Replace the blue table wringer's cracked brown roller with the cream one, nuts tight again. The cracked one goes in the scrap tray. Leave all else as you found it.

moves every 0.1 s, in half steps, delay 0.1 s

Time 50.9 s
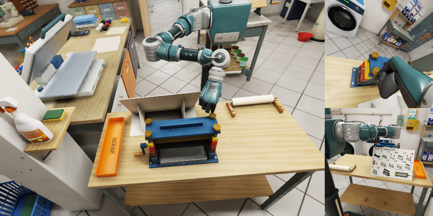C544 R542637378500600500453500412000t521544580i518544623m506543574r490540566l477539560e483589445

R498498457i500502501
R521498456i499504501
R543498472i499505502
R556498493i499503501
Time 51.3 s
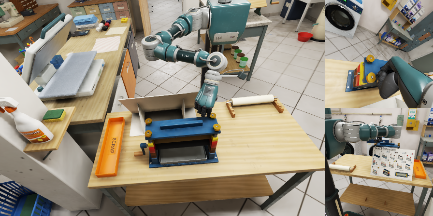C544 R538636371500600500452500412000t521544580i517547624m506543574r490540566l477539560e485589444

R550498521i500501501
R534498540i500498499
R506498546
R484498540i500498499e476498520
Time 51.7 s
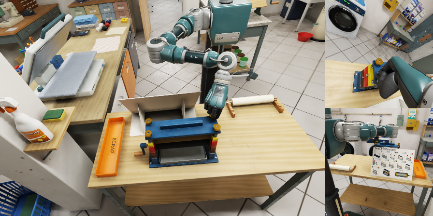C544 R548637372500600500453500412000t521544580i517551625m506543574r490540566l477539560e489589440

R468498523e469492525
R464498506
R470500484i500502501
R478500468i500502501
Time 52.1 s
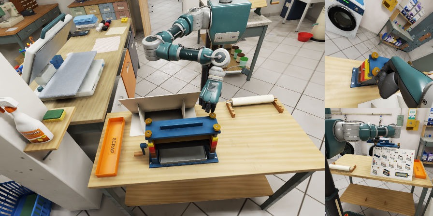C544 R542636378500600500453500412000t521544580i518544623m506543574r490540566l477539560e483588445

R497500458
R518498455i499506502
R542498468i499507503
R557500491i499505502
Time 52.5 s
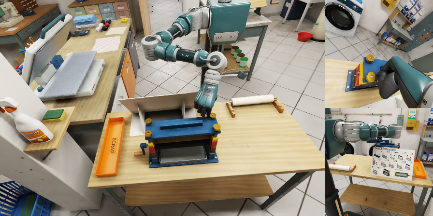C544 R537636373500600501452500412000t521544580i518544623m506543574r490540566l477539560e484589444

R552498521i499503501
R534496540
R506496546
R484500540i500498500e474494520
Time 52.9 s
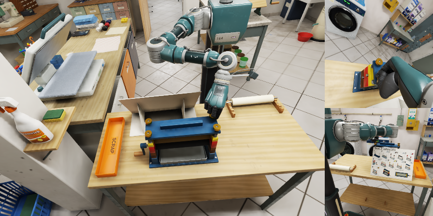C544 R547636371500600500453500412000t521544580i516554626m506543574r490540566l477539560e489589440

R463500527i500497499
R457498508i500498499
R464498484
R476500465i499502501
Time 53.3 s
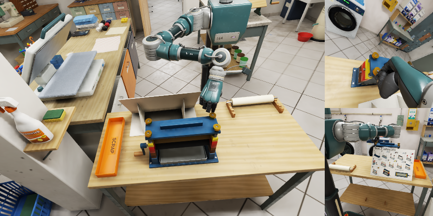C544 R543636378500600500453500412000t521544580i517546624m506543574r490540566l477539560e483588445

R501500459i500502501
R519498459
R543498472i499505502
R554498492i499501500
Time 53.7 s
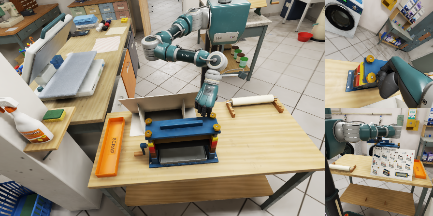C544 R538636371500600500452500412000t521544580i517549625m506543574r490540566l477539560e485589444

R548498520
R532498540i500497499
R507498548
R485498542i500499500e476496520
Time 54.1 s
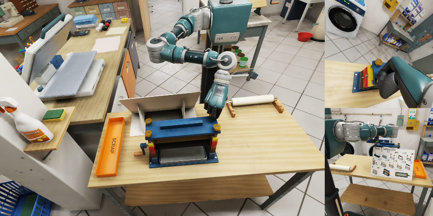C544 R547636372500600500453500412000t521544580i517550625m506543574r490540566l477539560e489589440

R467498526e469492525
R462498506i500501500
R468500485
R478500466i500502501
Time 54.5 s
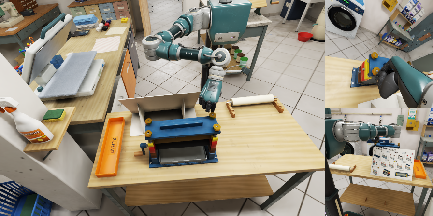C544 R542636378500600500453500412000t521544580i518545623m506543574r490540566l477539560e483588445

R499500459
R515498456i498508503
R515500460
R504502472i499505501
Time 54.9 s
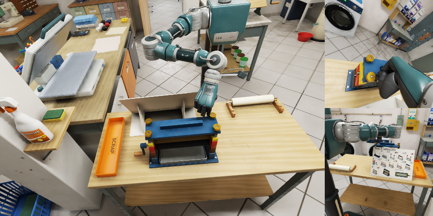C544 R537636372500600500452500412000t521544580i517547624m506543574r490540566l477539560e484589444

R496500491i499505502
R493496504i499503501
Ri500501500
Ri500498499
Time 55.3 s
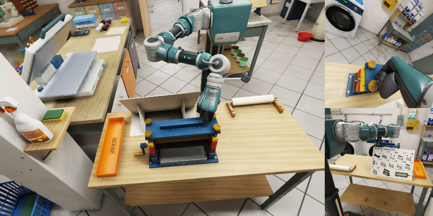C544 R539636367500600500453500412000t521544580i517550625m506543574r490540566l477539560e485589443

hold
hold
hold
R504498501
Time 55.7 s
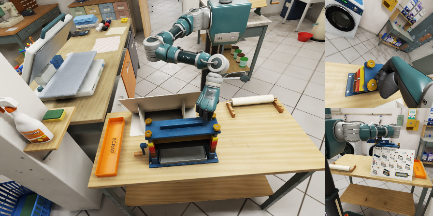C544 R538636367500600500453500412000t521544580i517548624m506543574r490540566l477539560e485589443

hold
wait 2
R512498509
R524498517
R538498516
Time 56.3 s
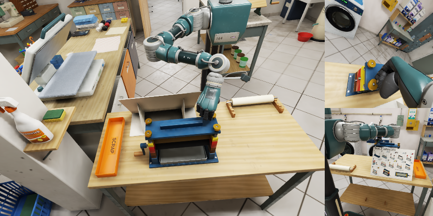C544 R539636368500600500453500412000t521544580i517548624m506543574r490540566l477539560e486589443

R544498513i499503501
R542498521e514496489
R531498536
R508498545i501494499
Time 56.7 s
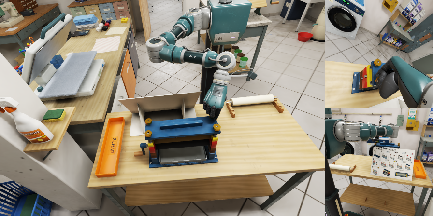C544 R546636371500600500453500412000t521544580i516557627m506543574r490540566l477539560e489589440

R485500544i501492498
R463500529
R455500510i501493497
R462500484i501497499
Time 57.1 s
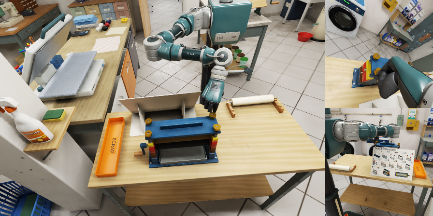C544 R544636378500600500453500412000t521544580i517546624m506543574r490540566l477539560e485589443

R476500466i500498499
R499500459
R521498458i499503501
R544498467i499503501e531494472
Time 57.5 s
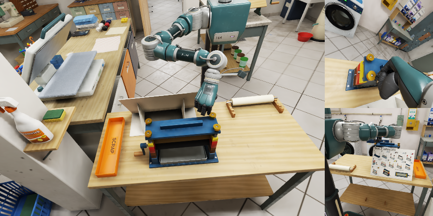C544 R537636374499600501452501412000t521543581i518541622m506543574r490540566l477539560e483589445

R559498488i500502501
R554500520i500502501
R531496544i500501500
R501496549i500501500
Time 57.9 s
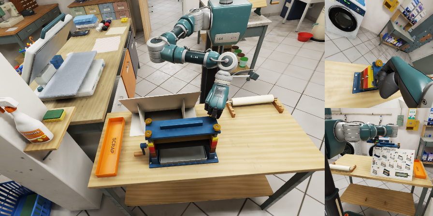C544 R548636371500600500453500412000t521544580i517549625m506543574r490540566l477539560e489588439

R482500539i500499500
R470502521i500502501
R466500504i500501500
R470500484i499502501
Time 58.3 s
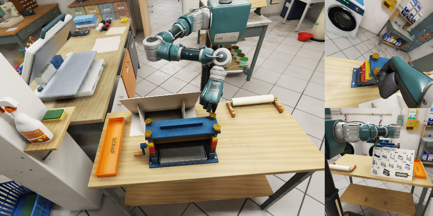C544 R543636377500600500453500412000t521544580i518545624m506543574r490540566l477539560e485589443

R478500468i499503501
R499500457i499504501
R515500456i498508503
R519498459i498510504e522496481
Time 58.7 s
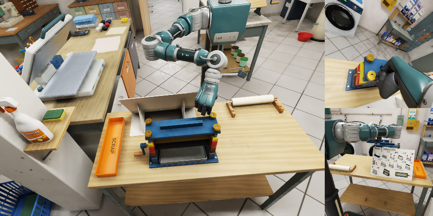C544 R537636373500600500452500412000t521544580i518544623m506543574r490540566l477539560e483589445

R513498468i499505502e512490489
R498480484i500501500e502486498
R493464495i500498499
R494456501i501497499
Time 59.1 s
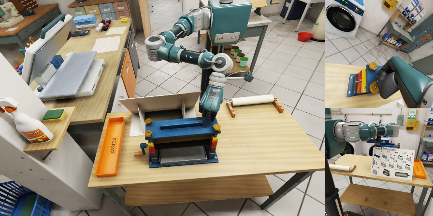C544 R540634366500600500453500412000t521544580i517551625m506543574r490540566l477539560e487587441

R500464500i501496499
R504476499
Ri500499500
hold
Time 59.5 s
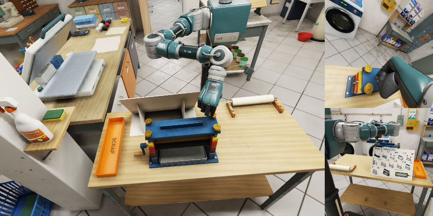C544 R539628366500600500453500412000t521544580i518547624m506543574r490540566l477539560e487585441

hold
hold
R503500503
R503500503
R501500504
R501500504
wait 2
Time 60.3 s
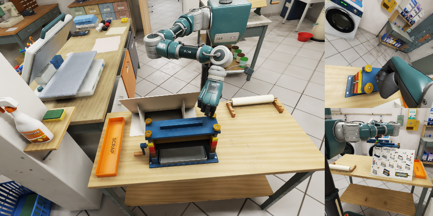C544 R539628366500600500453500412000t521544580i517548625m506543574r490540566l477539560e487585442

Ri500501500
Rt500500507i499509502m500500504
Rt498491529i498528505m499504522
Rt496467542i503546503m499525542l501500499
Rt495449532i506546498m500549542
Rt497456513i504528496m501556525
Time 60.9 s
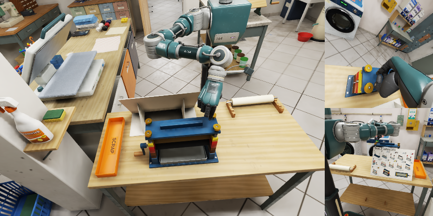C544 R539628366500600500453500412012t519534611i517574629m505549600r490540566l478539560e487585442

Rt498474500i504516496m501535507
Rm501517500
Rt500496499
hold
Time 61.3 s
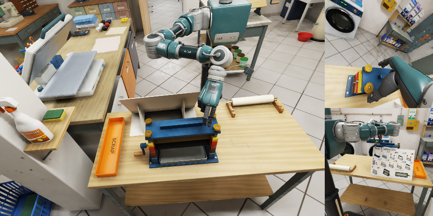C544 R539628366500600500453500412096t515489623i523603625m506603625r490540566l478539559e487585441

R503498503t500502501i500497501m500496500
R507490511t500508501i500491500m500490500
R513486520498500500500t500512501i500489500m500487500
R519494531496500501500t500513501i500490499m500488500
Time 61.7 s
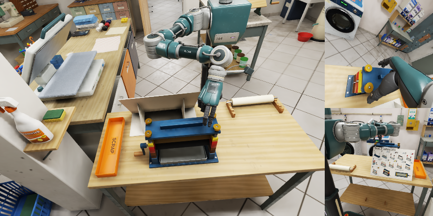C544 R539628366500600500453500412096t515489623i523602625m506603625r490540566l478539559e486585442

R525508537497500503500i500490500m500488500
R519520531i500487500m500488500
R512526516t500503498i500487500m500488500
R503520505500500500500t500508499i500495500m500495500
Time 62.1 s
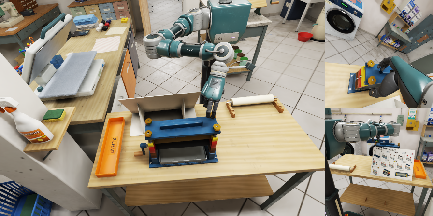C544 R543628372499600498453498412068t515504626i523587625m506587625r490540566l478539559e486585442

Rt500510500i500496500m500496500
Rt500501500i500499500m500499500
Rt500510499i500492499m500492498r500501499l501501499
Rt500502500i500499500m500499500r500501500l501500500
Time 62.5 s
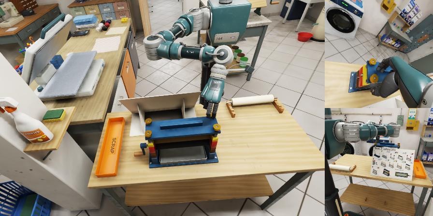C544 R543631373499600498453498412051t515512625i523577625m506578625r490540566l478539559e486587442

Rt500505500
Rl500500501
R502496500
Rr500499500
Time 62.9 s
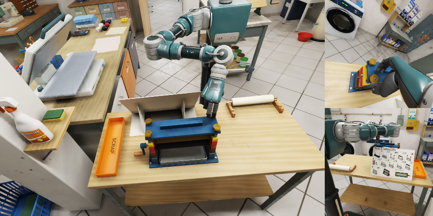C544 R543631373499600498453498412044t515517624i523576625m506576625r490541566l479539559e486587442

hold
hold
R503516503
R505530503
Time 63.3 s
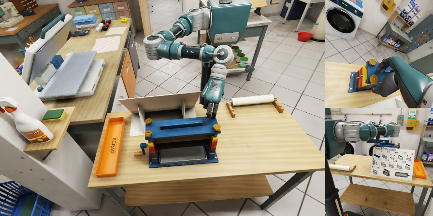C544 R543631372499600498453498412044t515517624i523576625m506576625r490540566l478539560e486587442

R505536503
R503526503t500503500i500498500m500497500e498508502
R503514503t500508500i500492500m500492500e497500503
Rt500505500i501495500m500495500
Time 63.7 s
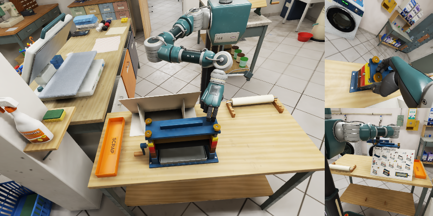C544 R543637373499600498453498412041t515519624i523574625m506575625r490540566l478539560e486589442

Rt500505499i500498499r500501499l500500499
R502498502t500501500i500498500m500498500r500501500l501500500
Rt500503500i500496500m500495500
hold
Rt500504500i500496500m500499500
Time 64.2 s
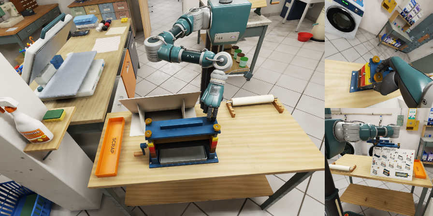C544 R543637373499600498453498412030t515524624i524569625m506569625r490541566l479539559e486589442

Rt500501500i500501500m500499499
Rt500504499i500499500m500497499r500500498l500500498
R503496503r500500497l500500497
R503486503t500504499i500497499m500496499r500500497
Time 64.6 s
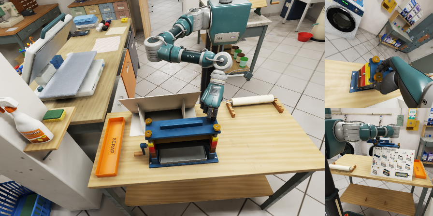C544 R543637373499600498453498412025t516528624i524567625m506568625r490541566l479539559e486589442

R502474502m500495499r500500497l500500497
R502464502r500500497
R505462503498498500500t500504499r500500497l501501498
R525466509500494500500t500505499r500501497l501501498
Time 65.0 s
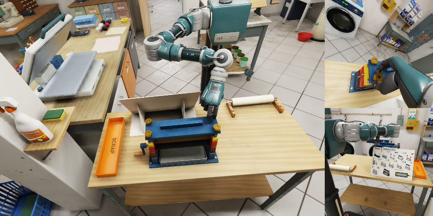C544 R543633372499600498453498412023t516528624i524565625m506566625r490540561l479539555e486587442

R548476514500490500500t500506499l500501498
R587488521500484500500r500501498e537496471
R613502530500478500500l500501499e555496461
R627524535500474502500
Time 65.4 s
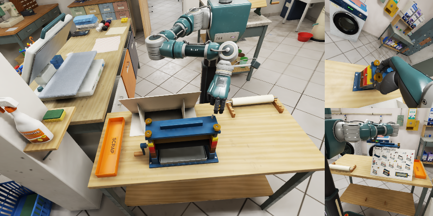C544 R552628375499600498459498409023t516528624i524565625m506566625r490541559l479540553e490586439

R622544534500472500500
R616564531500472500500
R609576531500472500500e562542474
R609584531500472500500e567544477
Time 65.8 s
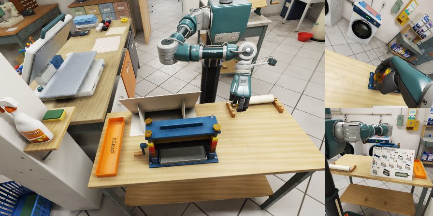C544 R576636381499600498477498403023t516528624i524565625m506566625r490542558l479541552e503590431

R609586531500472498500e569544480
R609586531500470498500
R609584529500472500500
R609582529500472500500
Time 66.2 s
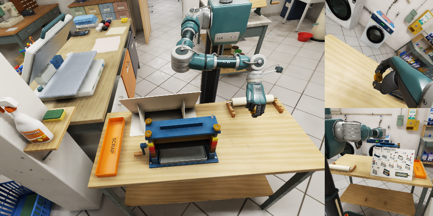C544 R598654386500600498496498400023t516528624i524565625m506566625r490542558l479541552e517599427

R609584531498472498500e582546498
R608584531498472498500e582542502
R605584530500472498500e584544508
R590590525500476500500e576554518
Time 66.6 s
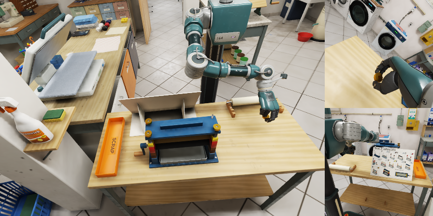C544 R620671392500600498516498401023t516528624i524565625m506566625r490542558l479541552e534608426

R570592519500480500500e558574532
R541584511e534586542
R517568504e516582544
R502548500498500498500e504558534
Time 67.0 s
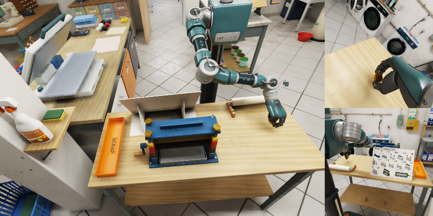C544 R634687396500600498529498404023t516528624i524565625m506566625r490542558l479541552e547622432

R498530500e501538524
R498520502e500526516
R498516502e501522514
R500510502
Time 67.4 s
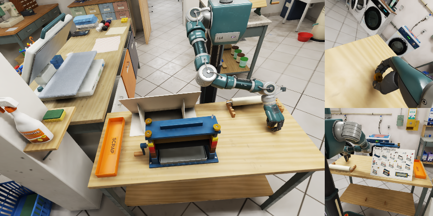C544 R635696396501600498530498405023t516528624i524565625m506566625r490542558l479541552e547631437

hold
R500500502
Rm500495498r499501499
hold
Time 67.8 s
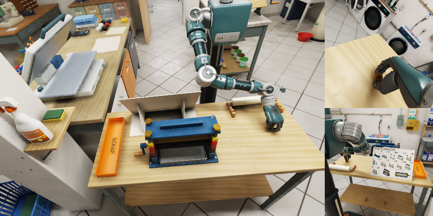C544 R635698396501600498529497404023t516528624i524565625m506566625r490542558l479541552e547633438

hold
hold
R498502502
hold
hold
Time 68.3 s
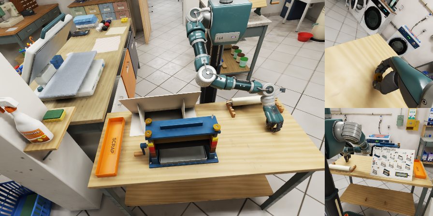C544 R635698396501600498529497404022t516528624i524565625m506566625r490542557l478541552e547633438

hold
Rt500503499i500499500m500498499
Rt500499500i500499500m500499500
Ri500501500m500501500
Rt500498500i500502500m500501500
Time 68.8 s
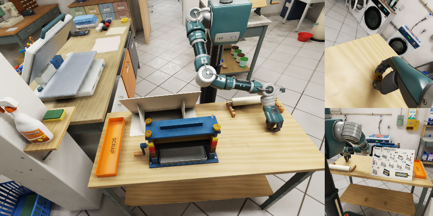C544 R635698396501600498529497404023t516528624i524566625m506567625r490542557l478541552e547633438

Rt500497501i500503500m500502500
Rt500496501i500503500m500502500
Rt499492500i500505500m500505499r500498502l500499502
Rt499490500r500498504l500498503
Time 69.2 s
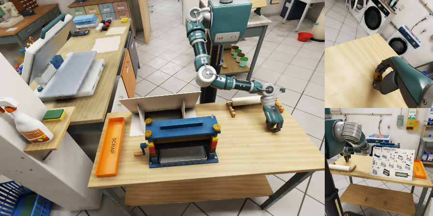C544 R635698396501600498529497404026t516528624i524569625m507569626r490542557l478541552e547633438

Rt498490501r501498504l500499502
Rt499492501r501498503l500500502
R498496502t499493501r500499503
R498490502l500500502e497506505
